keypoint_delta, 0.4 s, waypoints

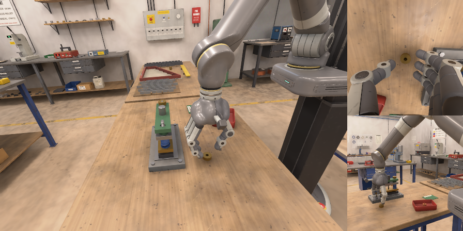R 92 350 416, 0 100 0, -100 0 -7, 45, tips 0 -35 176, 30 33 178, 0 33 178, -30 33 178. Camera 1261, -3 48 88, 100 7 0

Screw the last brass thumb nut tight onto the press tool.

R500538500505499501496499500t500499500i500499500m500499500r500499500
